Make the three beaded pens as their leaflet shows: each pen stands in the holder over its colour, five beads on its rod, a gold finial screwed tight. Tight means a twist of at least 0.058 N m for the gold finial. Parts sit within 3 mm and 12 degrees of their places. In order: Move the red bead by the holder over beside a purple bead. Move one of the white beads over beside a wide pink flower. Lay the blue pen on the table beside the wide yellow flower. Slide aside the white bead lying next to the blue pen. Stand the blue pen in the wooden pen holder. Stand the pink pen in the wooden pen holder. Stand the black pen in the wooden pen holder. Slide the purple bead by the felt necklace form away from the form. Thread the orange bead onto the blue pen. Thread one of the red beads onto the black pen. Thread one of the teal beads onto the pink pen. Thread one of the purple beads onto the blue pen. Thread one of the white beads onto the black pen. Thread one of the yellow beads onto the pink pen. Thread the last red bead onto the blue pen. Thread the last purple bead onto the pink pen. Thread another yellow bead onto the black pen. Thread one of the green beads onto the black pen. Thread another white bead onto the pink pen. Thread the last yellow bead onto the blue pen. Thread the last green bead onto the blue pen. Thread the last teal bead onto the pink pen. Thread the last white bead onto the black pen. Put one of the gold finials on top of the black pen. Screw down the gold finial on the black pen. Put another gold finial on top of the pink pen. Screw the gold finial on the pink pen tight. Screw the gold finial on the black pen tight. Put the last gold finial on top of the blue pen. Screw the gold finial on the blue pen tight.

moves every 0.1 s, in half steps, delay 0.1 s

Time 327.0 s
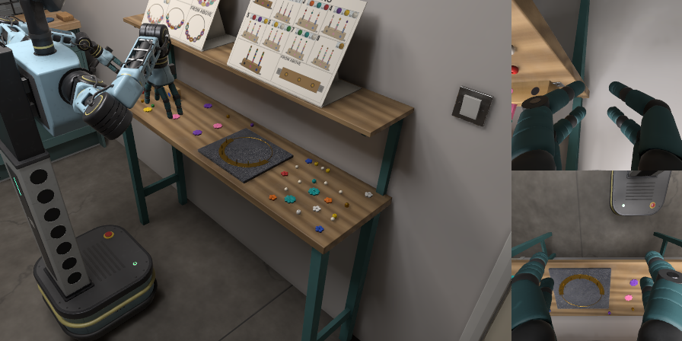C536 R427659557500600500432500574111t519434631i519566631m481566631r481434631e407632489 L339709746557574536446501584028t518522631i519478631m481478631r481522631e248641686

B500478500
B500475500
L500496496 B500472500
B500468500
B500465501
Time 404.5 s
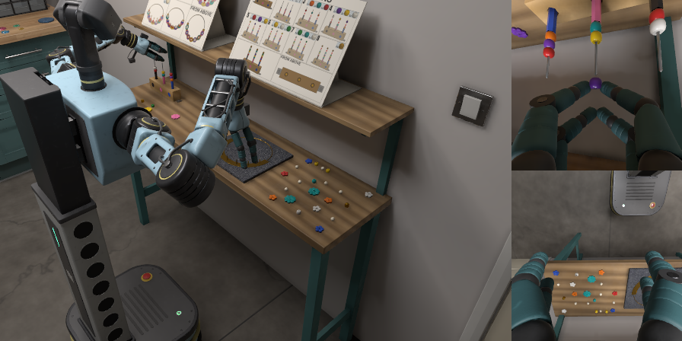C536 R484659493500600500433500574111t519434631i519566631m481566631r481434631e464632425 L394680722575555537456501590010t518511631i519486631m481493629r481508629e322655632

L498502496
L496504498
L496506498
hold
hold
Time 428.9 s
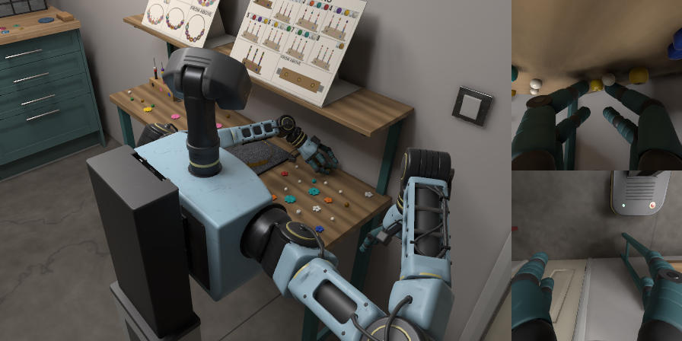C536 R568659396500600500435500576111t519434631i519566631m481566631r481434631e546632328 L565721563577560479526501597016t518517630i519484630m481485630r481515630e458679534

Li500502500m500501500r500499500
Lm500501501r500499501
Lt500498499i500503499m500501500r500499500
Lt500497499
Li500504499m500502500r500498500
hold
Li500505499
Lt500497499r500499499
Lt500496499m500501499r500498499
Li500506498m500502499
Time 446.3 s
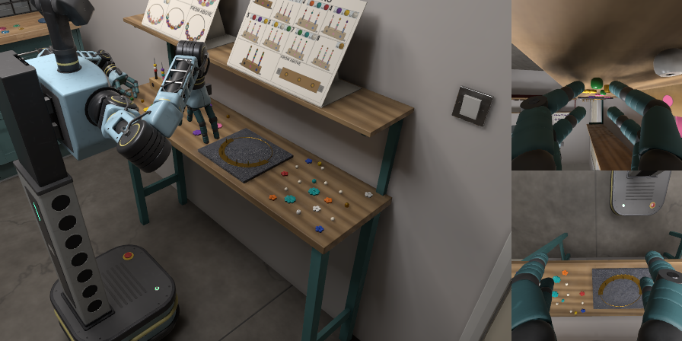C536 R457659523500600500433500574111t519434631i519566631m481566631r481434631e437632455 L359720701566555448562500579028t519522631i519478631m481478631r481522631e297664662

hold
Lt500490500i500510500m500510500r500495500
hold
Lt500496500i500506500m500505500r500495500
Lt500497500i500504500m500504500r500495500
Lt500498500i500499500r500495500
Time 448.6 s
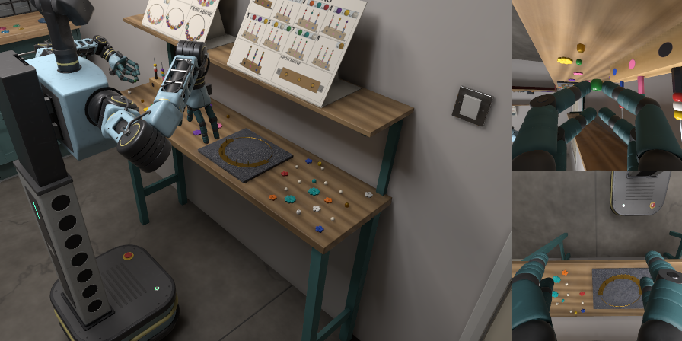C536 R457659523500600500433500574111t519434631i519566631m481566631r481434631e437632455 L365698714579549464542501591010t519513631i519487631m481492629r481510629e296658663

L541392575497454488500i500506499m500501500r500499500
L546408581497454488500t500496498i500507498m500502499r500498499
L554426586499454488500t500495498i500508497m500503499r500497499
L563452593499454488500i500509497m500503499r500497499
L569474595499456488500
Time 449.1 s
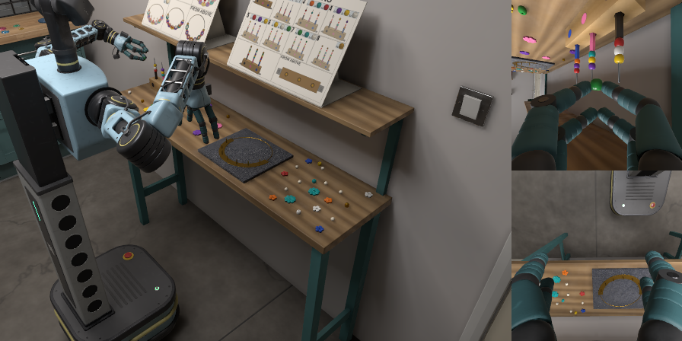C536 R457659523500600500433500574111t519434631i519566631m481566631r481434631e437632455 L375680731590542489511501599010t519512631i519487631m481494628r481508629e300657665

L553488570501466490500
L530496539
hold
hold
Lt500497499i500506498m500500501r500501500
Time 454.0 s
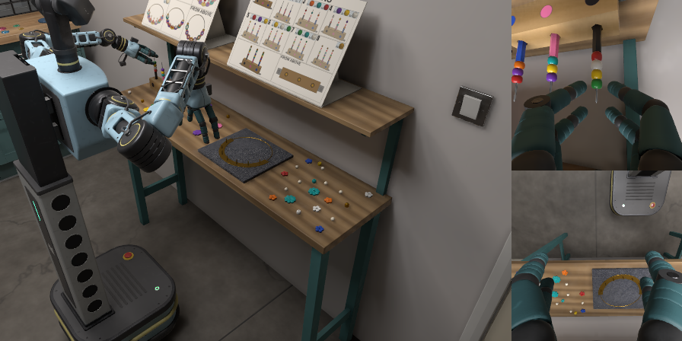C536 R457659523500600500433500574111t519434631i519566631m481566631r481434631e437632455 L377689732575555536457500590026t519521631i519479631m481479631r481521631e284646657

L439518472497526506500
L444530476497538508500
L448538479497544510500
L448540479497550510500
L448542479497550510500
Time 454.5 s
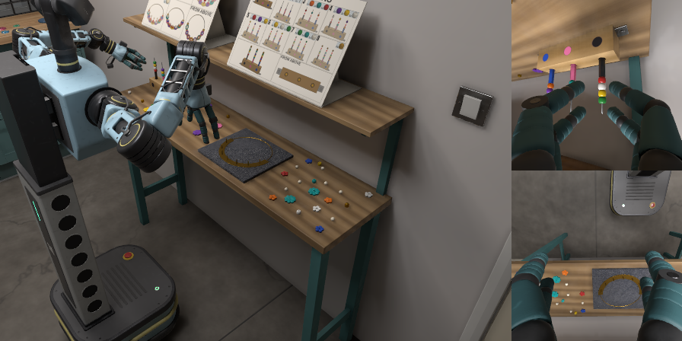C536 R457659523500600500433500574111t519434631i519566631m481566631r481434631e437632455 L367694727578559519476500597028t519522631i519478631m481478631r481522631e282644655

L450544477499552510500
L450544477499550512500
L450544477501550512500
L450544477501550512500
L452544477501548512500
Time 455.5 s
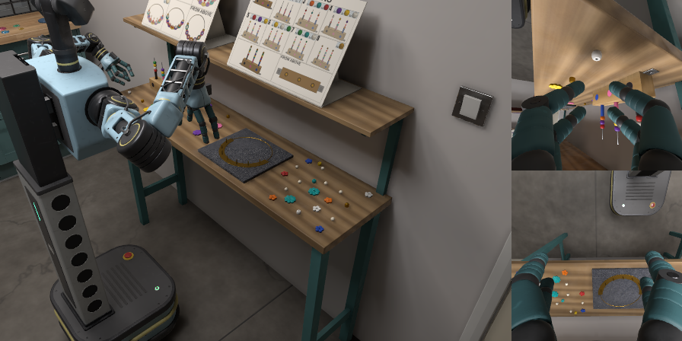C536 R457659523500600500433500574111t519434631i519566631m481566631r481434631e437632455 L351708720570568477531500595028t519522631i519478631m481478631r481522631e291654661

hold
L500516498497500492500
L502534498494500481500
L504546496492500477500e527530509
L504548496494500477500e529532509
L504540496496500483500
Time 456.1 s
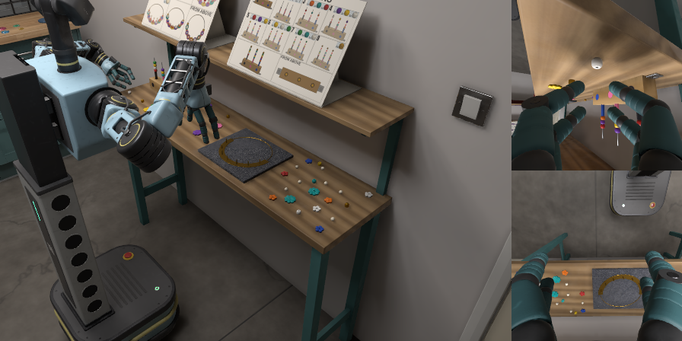C536 R457659523500600500433500574111t519434631i519566631m481566631r481434631e437632455 L352714720576560475531501595028t519522631i519478631m481478631r481522631e293657662

L502534496497500490500
L502526496499500494500
L504520496
L504512496
hold
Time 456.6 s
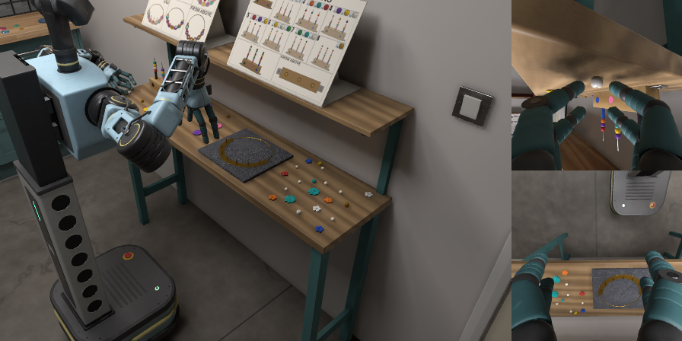C536 R457659523500600500433500574111t519434631i519566631m481566631r481434631e437632455 L353720719580555474531500595028t519522631i519478631m481478631r481522631e298662663

hold
L498500498
hold
Lt500490500i500505500m500506500r500490500
hold
Lt500495500i500505500r500495500
Lt500497500i500505500m500506500r500496500
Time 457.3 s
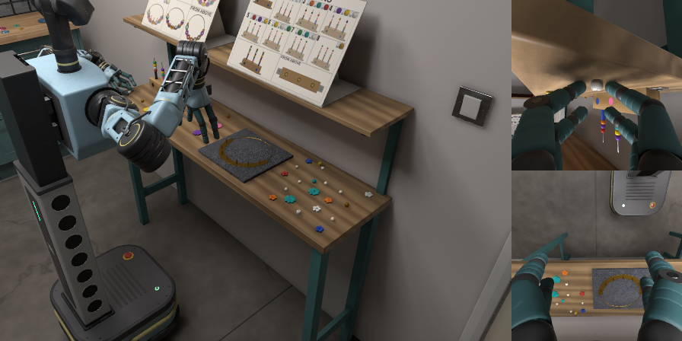C536 R457659523500600500433500574111t519434631i519566631m481566631r481434631e437632455 L353720719580555474531500595019t519515631i519481631m481482631r481516631e298662663

Li500505500
Lt500498499i500503499m500503499r500498499
Lt500495498i500507497m500506497r500493497
Lt500496499i500505498m500504498r500495498
hold
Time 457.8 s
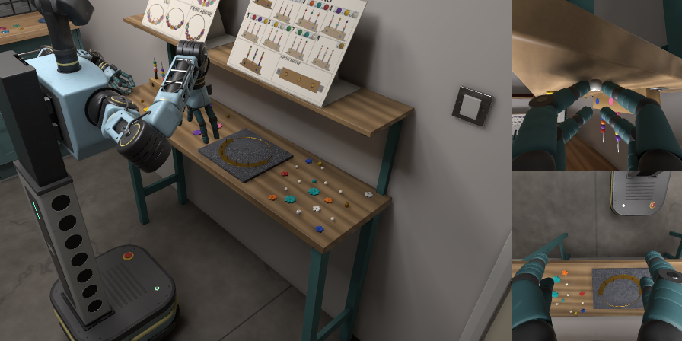C536 R457659523500600500433500574111t519434631i519566631m481566631r481434631e437632455 L353720719580555474531500595011t519512631i519485631m481488630r481511630e298662663

hold
hold
L500486498
L500470500
L508450501500496498500
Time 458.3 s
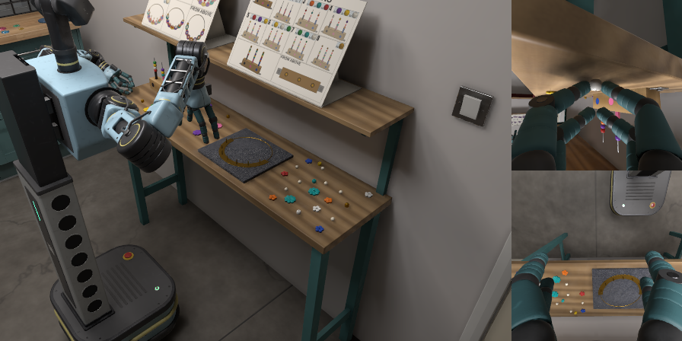C536 R457659523500600500433500574111t519434631i519566631m481566631r481434631e437632455 L353720719580555474531500595011t519512631i519486631m481491629r481508629e298662663

L518432500498494496500
L538414500499488494500
L554402500497484492500
L568392501497480490500
L576388500497478488500
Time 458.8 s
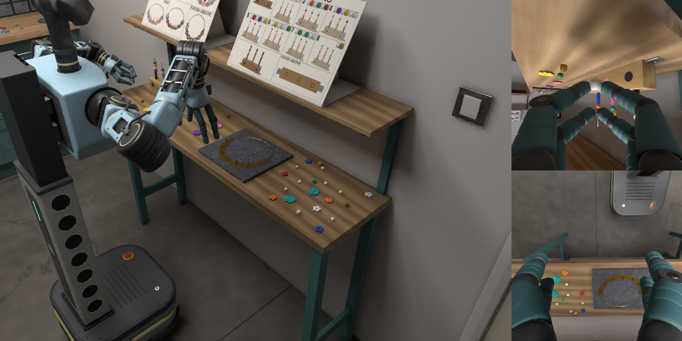C536 R457659523500600500433500574111t519434631i519566631m481566631r481434631e437632455 L358707720582553478525500597011t519512631i519486631m481491629r481508629e292656661

L580388500497478488500t500496498i500505498m500502500r500499500
L582392502499478486500t500495498i500506498r500498499
L590408509499478486500i500507498m500503499r500497499
L597426518499476486500t500495498i500508497r500497499
L607452531499476488500
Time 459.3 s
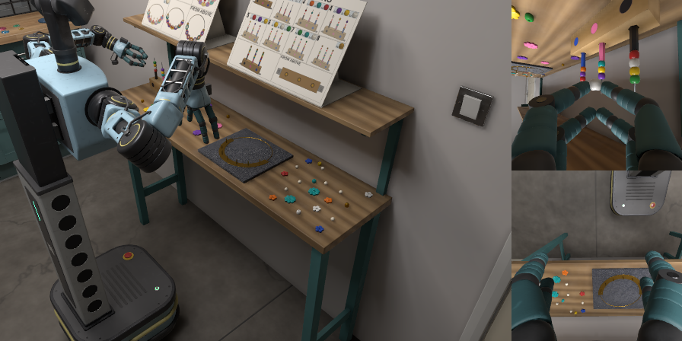C536 R457659523500600500433500574111t519434631i519566631m481566631r481434631e437632455 L375685721588546491510500599010t518511631i519485631m481492629r481507629e289650660

L609472537499478488500m500502499
L581486530501484490500
L547494517
hold
Lt500496499i500507498m500501500r500499500
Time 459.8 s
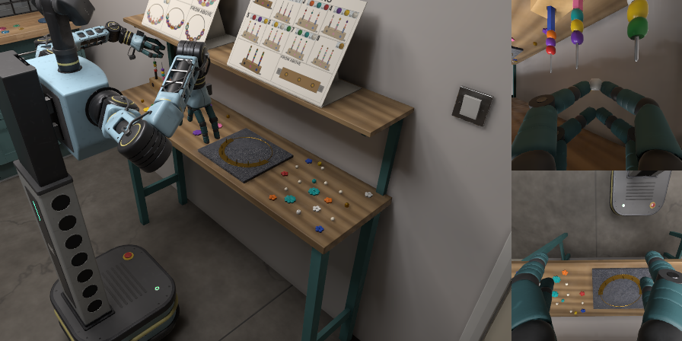C536 R457659524500600500433500574111t519434631i519566631m481566631r481434631e437632455 L393678727592539502498500600010t518511631i519486631m481492629r481506629e298655664

Lt500497499i500504499m500499500r500501501
hold
L500502496500492504500
L501504490499482508500
L500504482499472512500
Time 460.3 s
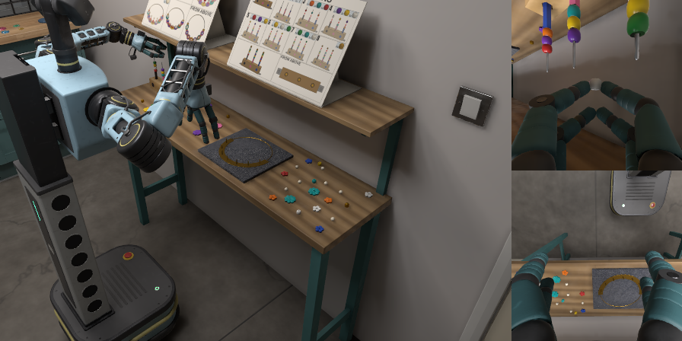C536 R457659523500600500433500574111t519434631i519566631m481566631r481434631e437632455 L394679728592540505495500600010t518511631i519485631m481491629r481507629e296654664

L500504478499466514500
L502504476497464514500
L502502478497464514500
L504504478495464514500
L504504478495464514500
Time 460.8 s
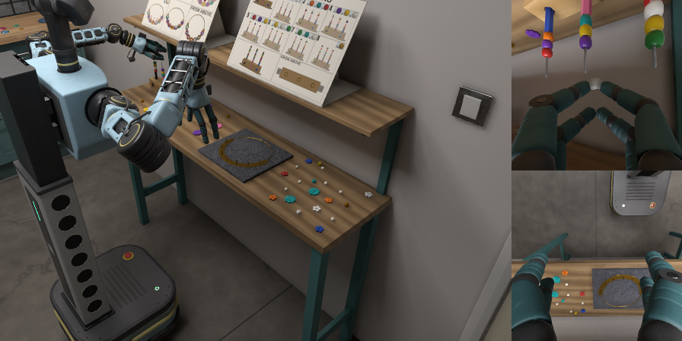C536 R457659523500600500433500574111t519434631i519566631m481566631r481434631e437632455 L394680724584548523473500596010t518511631i519485631m481491629r481507630e290650661

L504502482495470510500
L501498488497480506500
hold
L498498498
hold
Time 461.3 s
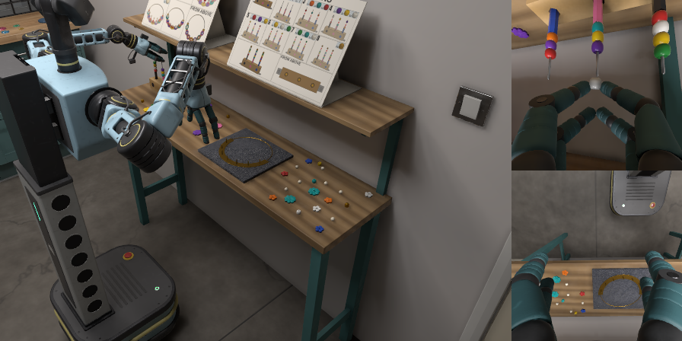C536 R457659523500600500433500574111t519434631i519566631m481566631r481434631e437632455 L395681722575554537456501590010t518511631i519485631m481491629r481507630e289649660

hold
L498500500
L496502500502502500500
L496504500
L496506500
hold
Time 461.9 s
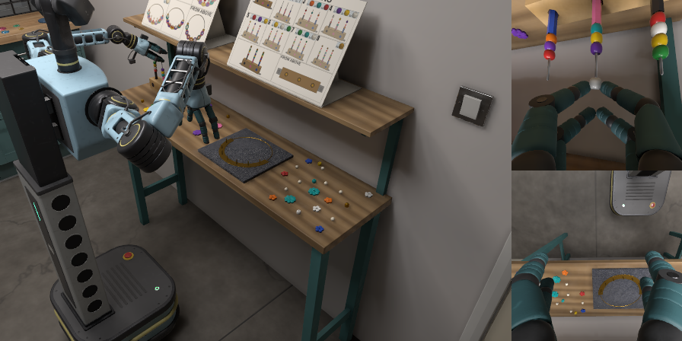C536 R457659523500600500433500574111t519434631i519566631m481566631r481434631e437632455 L394682722576554537456500590010t518511631i519485631m481491629r481507630e289649660

hold
hold
hold
L498516498
L500530498498498502500
L500538498
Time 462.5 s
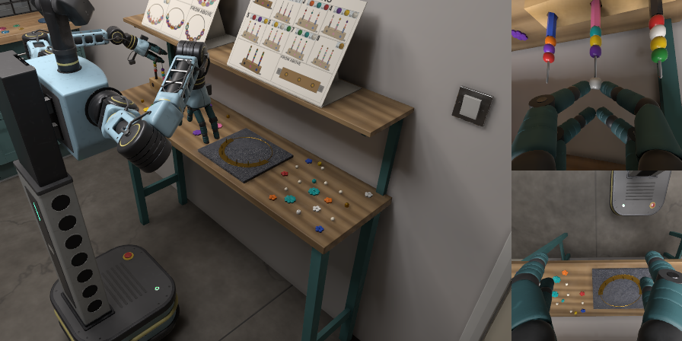C536 R457659523500600500433500574111t519434631i519566631m481566631r481434631e437632455 L394683722576554537456500590010t518511631i519485631m481491629r481507630e289649660

L500534500
L498522498
Lt500498500i500504499
Lt500499500i500501500
Lt500501500i500499500m500499500r500501500
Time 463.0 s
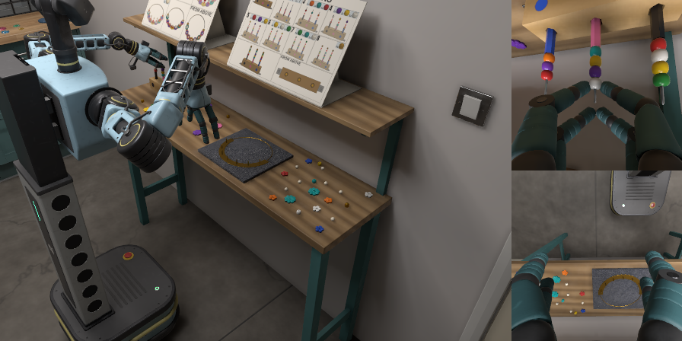C536 R457659523500600500433500574111t519434631i519566631m481566631r481434631e437632455 L394689722575555537456501590010t518511631i519485631m481491629r481507630e289650660

Lt500503500i500497500m500496500r500504500
Lt500505499i500495499m500494500r500506500
Lt500507500i500494500m500493501r500510501
Li500498500m500493501
Lm500495501r500506501
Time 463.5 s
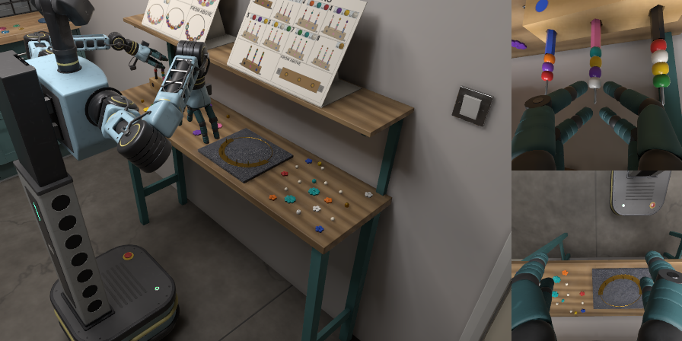C536 R457659523500600500433500574111t519434631i519566631m481566631r481434631e437632455 L394689722575555537456501590022t519518631i519480631m481485629r481514630e289650660

L496498498m500496501r500504501
L477496488
L454494479
L436496477500494500500
L429500485500488502500
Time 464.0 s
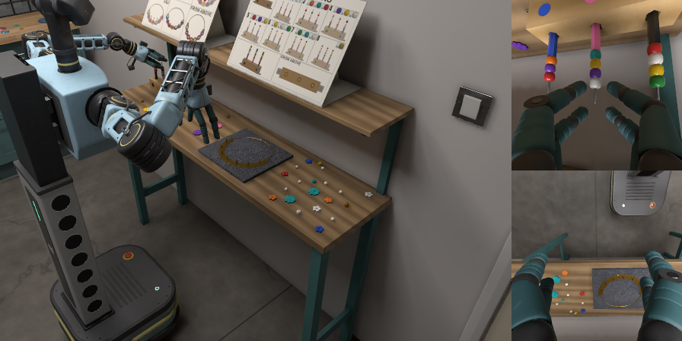C536 R457659523499600500433500574111t519434631i519566631m481566631r481434631e437632455 L390689720575555537455500590023t519519631i519480631m481481631r481519631e284647657

L427512503498476504500
L428520519495468506500
L426528531493460507500
L426530537493456507500
L426530539493452507500
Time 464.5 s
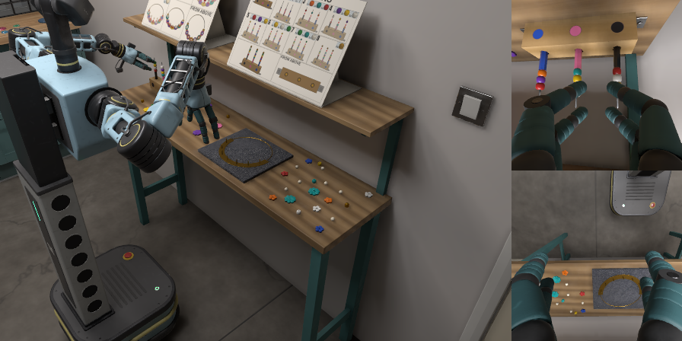C536 R457659523500600500433500574111t519434631i519566631m481566631r481434631e437632455 L375692723564559549439501579023t519519631i519481631m481481631r481519631e279643652

L425530541493452507500
L423532542493452507500
L423532542493452507500
L425532543491450507500
L425532543491450507500
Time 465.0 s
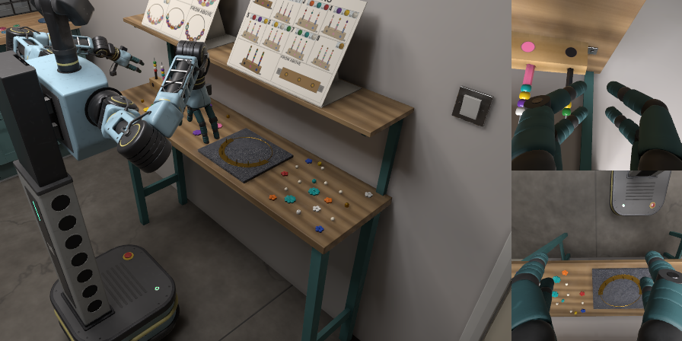C536 R457659523500600500433500574111t519434631i519566631m481566631r481434631e437632455 L361698731545564563418501557023t519519631i519481631m481481631r481519631e278642651

L423532542491450505500
L423532542491452505500
L423532540490452503500
L428530539490454503500
L447520527494466501500
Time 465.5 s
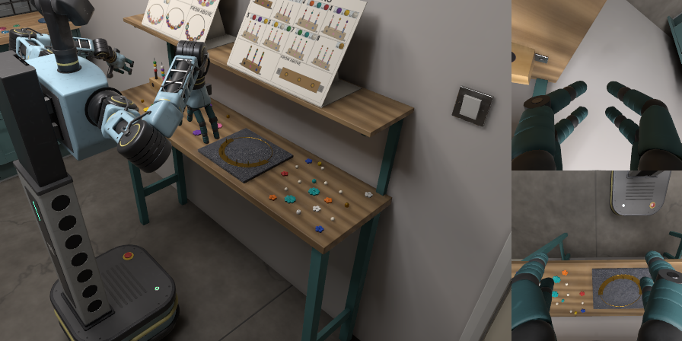C536 R457659523500600500433500574111t519434631i519566631m481566631r481434631e437632455 L345705740519569569404501526023t519519631i519481631m481481631r481519631e280644653

L473510513
L490502503
hold
hold
hold
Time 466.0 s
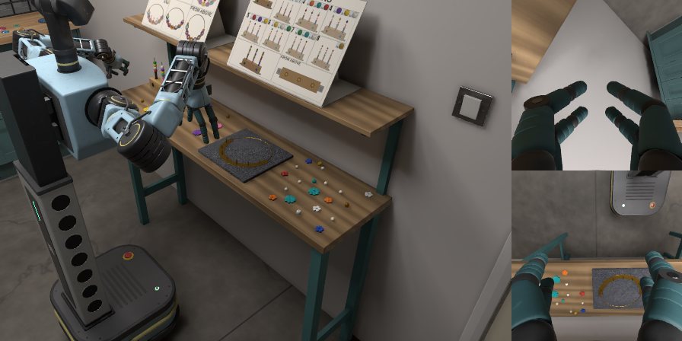C536 R457659523500600500433500574111t519434631i519566631m481566631r481434631e437632455 L338708744509571570401501512023t519519631i519481631m481481631r481519631e281645655

B500498500
B500494500
B501489500
B502484500
B502479500
B502475501
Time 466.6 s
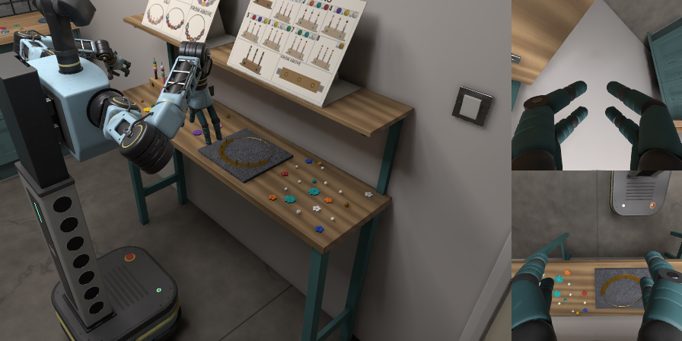C536 R460659521500600500433500574111t519434631i519566631m481566631r481434631e440632452 L341708741509571569401501512023t519519631i519481631m481481631r481519631e284645652

B502470501
B503466500
B503462500
B503458501
B503454501
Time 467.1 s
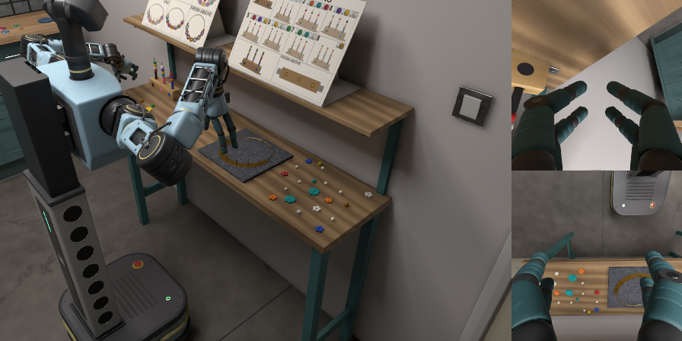C536 R472659509500600500433500574111t519434631i519566631m481566631r481434631e452632441 L353708730509571569401501512023t519519631i519481631m481481631r481519631e296645640

B504451501
B505447500
B505444500
B505441501
B505438501
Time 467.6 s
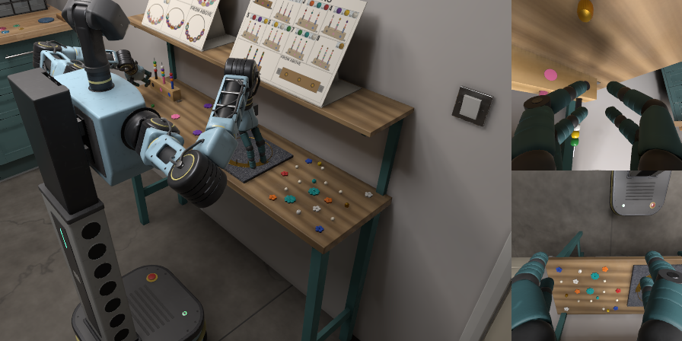C536 R492659491500600500433500574111t519434631i519566631m481566631r481434631e472632422 L372708711508571569401501511023t519519631i519481631m481481631r481519631e316645621

B505435501
B505433501
B505431501
B505429501
B506427501
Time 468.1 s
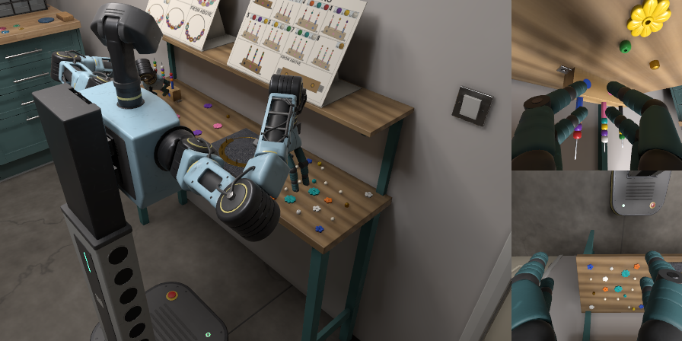C536 R518659467500600500433500574111t519434631i519566631m481566631r481434631e498632399 L397708687508571570401501511023t519519631i519481631m481481631r481519631e341645597

B506426501
L500498498 B506425501
B506424501
B506424501
B506424501
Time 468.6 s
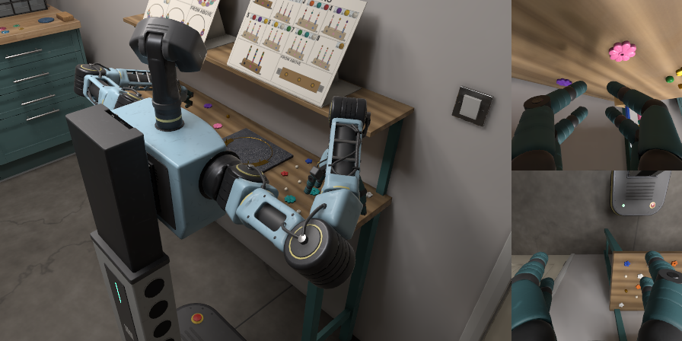C536 R547659440500600500432500574111t519434631i519566631m481566631r481434631e528632372 L426708660508571570401501511023t519519631i519481631m481481631r481519631e370645569

B506424501
B506424501
B506425501
B506426501
B506428501
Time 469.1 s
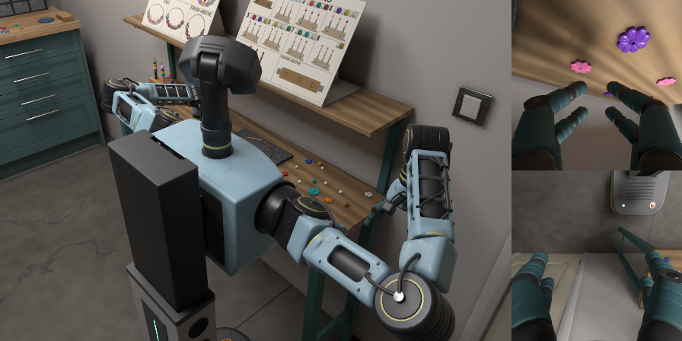C536 R580659410500600500432500573111t519434631i519566631m481566631r481434631e564632339 L458708629507571570401501510023t519519631i519481631m481481631r481519631e406646536

B506430501
B506431501
B505433501
B505435501
B505438501
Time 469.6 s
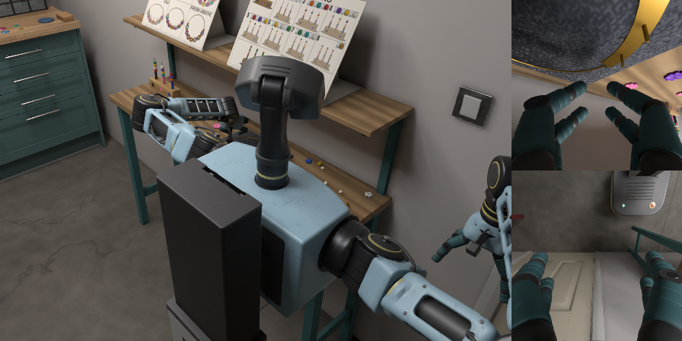C536 R608659386499600500432500573111t519434631i519566631m481566631r481434631e592632315 L485708604507571570400500510023t519519631i519481631m481481631r481519631e432645511

B505441500
B504445500
B504448501
B504451501
B504455501
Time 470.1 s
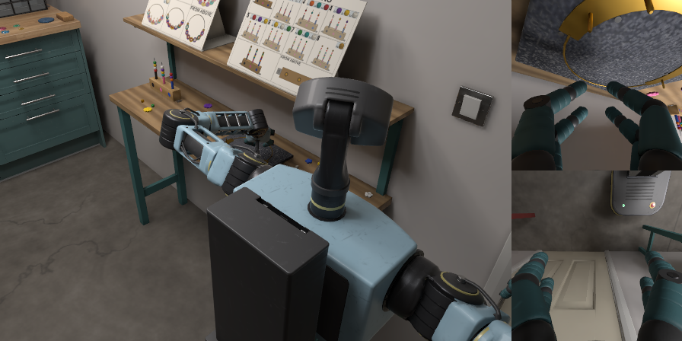C536 R631659365500600500432500573111t519434631i519566631m481566631r481434631e614632295 L507708583507571570400501509023t519519631i519481631m481481631r481519631e454645491

B503459500
B503463500
B503467500
B502471501
B502475501
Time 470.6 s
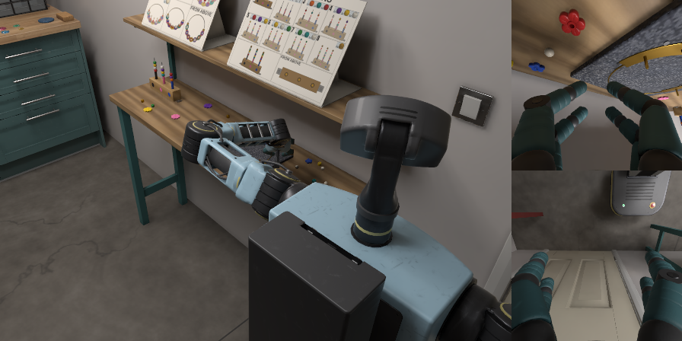C536 R645659353499600500432500573111t519434631i519566631m481566631r481434631e626632284 L521708571507571570400500509023t519519631i519481631m481481631r481519631e466645480

B502480500
B501485500
B500490500
B500494500
hold
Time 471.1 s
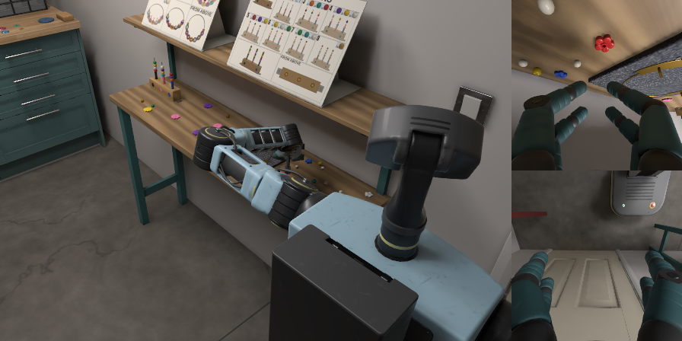C536 R652660346499600500431499573111t519434631i519566631m481566631r481434631e633632278 L528708564507571570400500509023t519519631i519481631m481481631r481519631e473645473

hold
hold
hold
hold
L537498510
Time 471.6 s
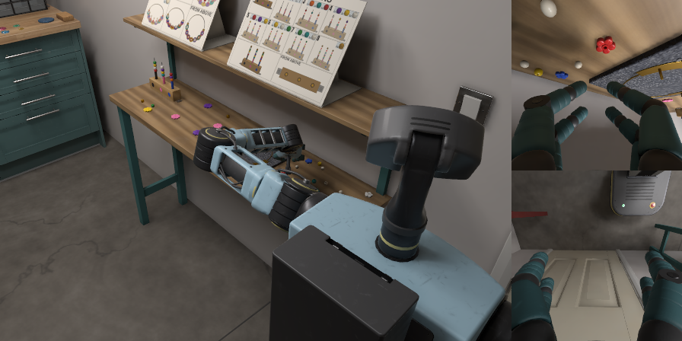C536 R652659346500600500431500573111t519434631i519566631m481566631r481434631e634632277 L528708564507571570400501509023t519519631i519481631m481481631r481519631e474646473

L576498524500502502500
L607498535500504502500
L617498540
L617498540502504500500
L611496535
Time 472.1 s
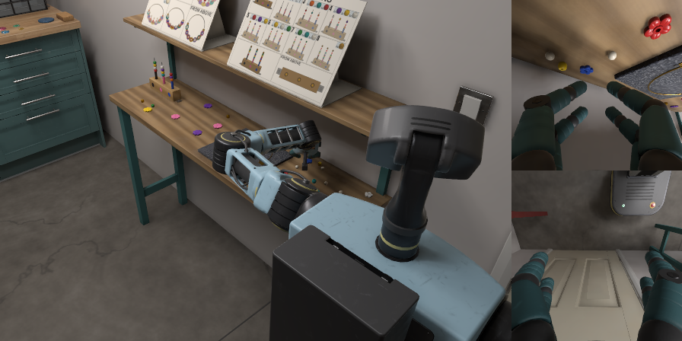C536 R652659346500600500431500573111t519434631i519566631m481566631r481434631e634632277 L547708571508572569401500511023t519519631i519481631m481481631r481519631e487655482

L580496524
L545496511
hold
hold
hold
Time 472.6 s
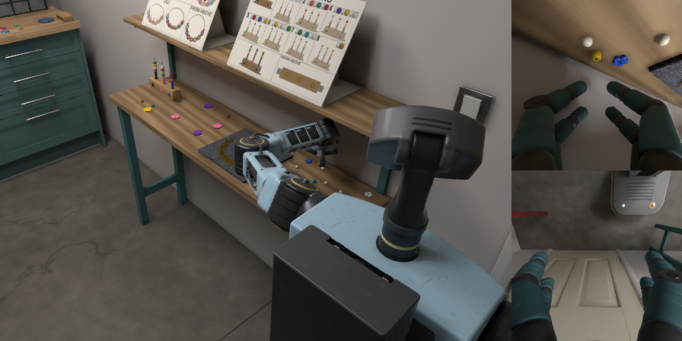C536 R652659346500600500431500573111t519434631i519566631m481566631r481434631e633632277 L557708574508571570401500512023t519519631i519481631m481481631r481519631e496658485

hold
L500518502510500499500
L500536504519500496500
L500548502524500496500
L500546502524502496500
